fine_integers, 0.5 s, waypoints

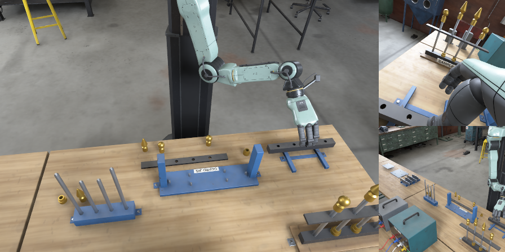R 393 521 124, 3 27 -96, 98 19 8, 66, tips 20 13 149, 27 100 150, 5 97 150, -16 96 145. Camera 1143 149 881, -69 -9 -72, -13 99 1
39329,52063,12441,-18824,-23043,-3393,6627,1975,1317,14879,2686,9988,15032,542,9719,14984,-1591,9615,14533

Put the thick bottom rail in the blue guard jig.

36934,53316,7576,-18092,-23002,-4612,5171,1978,2059,14879,2684,9105,15035,543,9065,14986,-1589,9165,14534
